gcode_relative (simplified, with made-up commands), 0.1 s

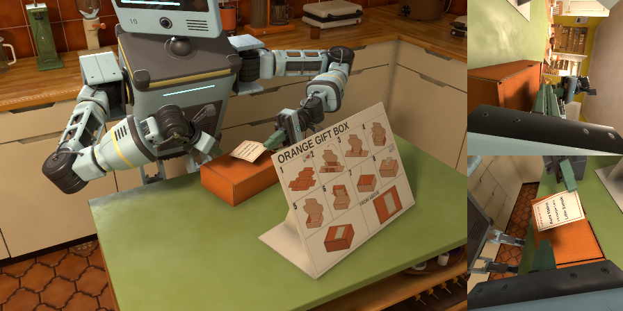R 397 -4 121, -25 67 -70, 95 31 -4, 0. L 438 140 124, 32 -92 -21, -7 -24 97, 0. Base. Camera 1422 -406 762, -79 35 -51, 42 91 -2

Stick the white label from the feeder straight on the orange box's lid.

T1 G91 G1 X-5.9 Y10.7 Z-1.8 A0.0 B0.0 C0.0 S0.1
T2 G91 G1 X0.6 Y0.3 Z-4.5 A0.4 B-0.2 C0.0 S0.0
